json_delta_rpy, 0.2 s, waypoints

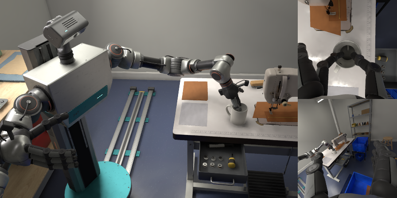R 536 -399 638, 57 82 -7, 81 -58 -12, 126, tips 0 -75 145, 23 74 147, 0 74 147, -23 74 147. L 692 477 208, 41 24 -88, 39 -92 -7, 16, tips 0 18 145, 23 -100 131, 0 -16 147, -23 -98 133. Base. Camera 1039 -681 1115, -51 63 -59, 81 58 -8

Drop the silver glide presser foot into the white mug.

{"left": {"position": {"x": -2.0, "y": 4.8, "z": 13.0}, "rotation": {"roll": 0.3, "pitch": -0.4, "yaw": 1.5}, "grip": 0.22, "thumb": {"thumb_x": 0.0, "thumb_y": 8.0, "thumb_z": 0.0}, "index": {"index_x": 0.0, "index_y": -2.1, "index_z": -2.4}, "middle": {"middle_x": 0.0, "middle_y": -8.0, "middle_z": 0.0}, "ring": {"ring_x": 0.0, "ring_y": -4.6, "ring_z": -3.5}}}
